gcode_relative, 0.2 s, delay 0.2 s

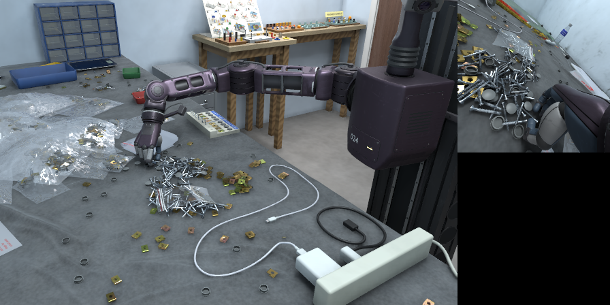R 616 -249 -3, -6 4 -100, 54 84 0, 6, tips 14 27 91, 15 53 91, 5 37 62, -8 33 56, -18 33 50. Base. Camera 726 705 512, -29 -84 -45, -95 32 1

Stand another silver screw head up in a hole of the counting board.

G91 G1 X1.4 Y-1.5 Z0.0 A0.0 B0.0 C0.0 S5.7
